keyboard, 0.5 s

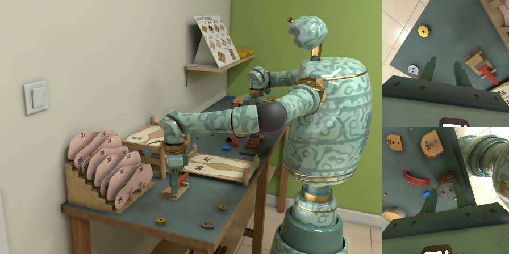R 305 502 1723, 0 100 0, 83 0 -55, 39. L -46 553 1129, 0 100 2, -15 -2 99, 42. Base. Camera 645, 1 30 95, 100 -2 0

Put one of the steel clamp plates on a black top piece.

R> d5 s2 q9 x10 L> a36 f5 s60 q12 x3
